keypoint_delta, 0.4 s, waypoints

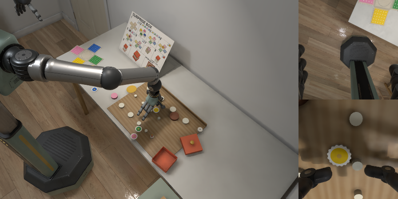R 36 1216 790, 0 100 0, -75 0 -67, 45, tips 0 -32 129, 23 103 129, 0 30 130, -23 103 129. L -702 855 1215, 0 100 0, 88 0 -47, 126, tips 0 76 145, 23 -74 147, 0 -74 147, -23 -74 147. Base. Camera 1252, 1 82 58, 100 -1 0

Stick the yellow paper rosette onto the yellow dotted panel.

R518501499495499500501499506t500500500i500500500m500500500r500500500 L500500500 B500500500
